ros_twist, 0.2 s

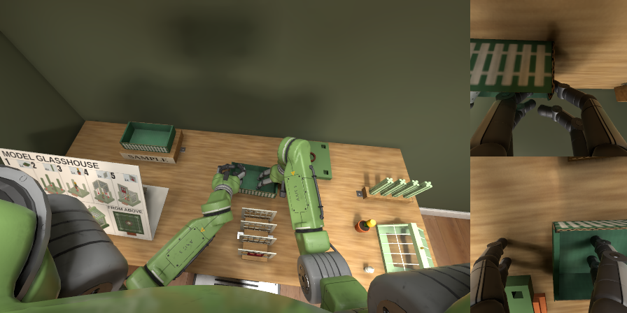R 429 -110 793, 1 0 -100, 3 100 0, 126, tips 18 -73 147, 18 74 146, -18 74 147, -18 -74 147. L 455 76 827, 82 -2 -57, 2 100 0, 7, tips 18 9 147, 18 -14 146, -18 -29 147, -18 -9 132. Base. Head 8 60. Camera 95 10 1560, 50 7 -87, 14 -99 0

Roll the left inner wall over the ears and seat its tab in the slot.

right_twist: {linear: {x: 0.000, y: 0.000, z: 0.000}, angular: {x: 0.00, y: 0.00, z: 0.00}}
right_gripper: {position: 0.117}
right_thumb: {thumb_x: 0.000, thumb_y: 0.000, thumb_z: 0.000}
right_index: {index_x: 0.000, index_y: 0.000, index_z: 0.000}
right_middle: {middle_x: 0.000, middle_y: 0.000, middle_z: 0.000}
right_ring: {ring_x: 0.000, ring_y: 0.000, ring_z: 0.000}
left_twist: {linear: {x: 0.000, y: 0.000, z: 0.000}, angular: {x: 0.00, y: 0.00, z: 0.00}}
left_gripper: {position: 0.000}
left_thumb: {thumb_x: -0.001, thumb_y: -0.029, thumb_z: -0.013}
left_index: {index_x: 0.000, index_y: 0.000, index_z: 0.000}
left_middle: {middle_x: 0.000, middle_y: 0.000, middle_z: 0.000}
left_ring: {ring_x: 0.000, ring_y: 0.000, ring_z: 0.000}
cmd_vel: {linear: {x: 0.000, y: 0.000}, angular: {z: 0.00}}
head: {pan: 0.00, tilt: 0.00}
